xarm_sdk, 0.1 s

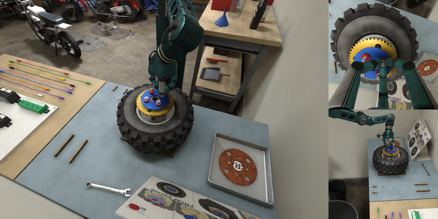R 592 85 218, 0 0 -100, 38 93 0, 10, tips 0 -13 152, 12 7 152, -11 6 152. Base. Camera 998 177 615, -62 -13 -77, -22 98 1
arm.set_servo_cartesian([591.7, 84.8, 218.3, 179.8, 0.0, 158.0])
arm.set_gripper_position(58)
arm.move_thumb(0.0, -13.2, 152.3)
arm.move_index(12.2, 7.0, 151.8)
arm.move_middle(-11.2, 6.4, 151.9)
base.move(0.0, 0.0, 0.0)

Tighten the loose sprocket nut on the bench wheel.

arm.set_servo_cartesian([591.5, 86.2, 218.2, 179.8, 0.0, 167.0])
arm.set_gripper_position(71)
arm.move_thumb(0.0, -14.2, 152.3)
arm.move_index(13.2, 8.0, 151.8)
arm.move_middle(-13.2, 7.4, 151.9)
base.move(-0.1, 0.0, 0.0)
